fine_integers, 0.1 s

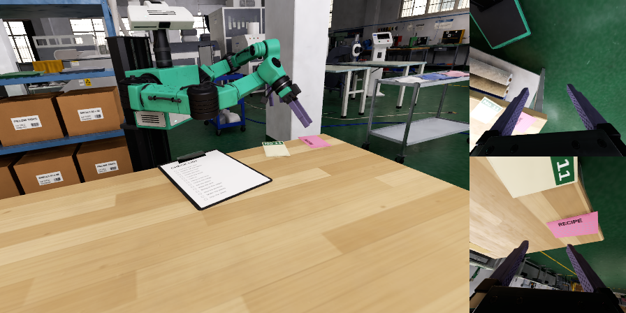R 590 47 90, 61 -10 -79, -2 99 -15, 80. L 417 293 109, 13 -4 -99, 26 97 -1, 80. Camera 709 -825 336, -39 83 -39, 92 40 -6
59015,4729,8972,-903,24805,-1711,7960,41726,29252,10889,3899,29781,-381,7960

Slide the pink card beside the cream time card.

57602,684,11353,-1210,25814,-1554,7960,41707,29264,10883,3893,29788,-350,7960
